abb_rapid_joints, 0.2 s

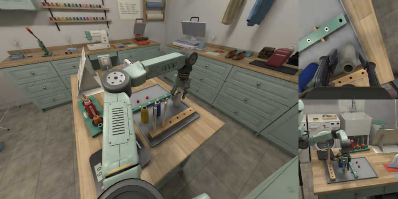R joints 3 110 88 81 70 95 114, 621 -410 955, 0 0 -100, -34 -94 0, 62. Torso joints 617. Base. Head -24 40. Camera 234 -34 1356, 70 -31 -64, -40 -91 0
MoveAbsJ [3.5,110.2,88.4,81.2,70.4,94.6,114.0], vmax, fine, tool0;
g_MoveTo 62.5;
Set_torso [616.6];
Set_base [0.0,0.0,0.0];
Set_head [-23.9,39.9];

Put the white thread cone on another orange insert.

MoveAbsJ [3.1,109.1,89.3,82.6,71.4,93.1,113.3], vmax, fine, tool0;
Set_base [0.0,0.1,0.0];
Set_head [-23.7,39.9];
